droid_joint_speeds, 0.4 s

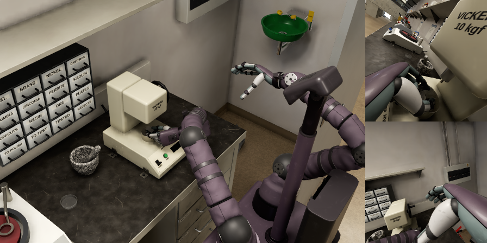R joints 20 -56 14 131 27 28 15, 366 -264 478, 67 50 -55, 72 -60 34, 114, tips 15 -24 137, 21 109 141, 4 109 141, -13 110 136, -28 111 118. L joints -30 67 18 73 71 -90 18, 702 -101 145, 94 -5 -35, -5 -100 0, 9, tips 15 -24 139, 15 -59 140, 6 -37 67, -9 -35 59, -23 -35 53. Torso joints 523. Camera -301 1006 1445, 46 -62 -64, -79 -62 3

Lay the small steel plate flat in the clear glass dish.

[0.00, 0.00, 0.00, 0.00, 0.00, 0.00, 0.00, 0.00, 0.000, 0.000, 0.000, 0.000, 0.000, 0.000, 0.000, 0.000, 0.000, 0.000, 0.000, 0.000, 0.000, 0.000, 0.000, 0.00, 0.00, 0.00, 0.00, 0.00, 0.00, 0.00, 0.88, -0.001, 0.019, 0.003, -0.001, -0.019, 0.004, 0.000, 0.003, 0.003, 0.000, 0.003, 0.000, 0.003, 0.000, 0.000, 0.000]
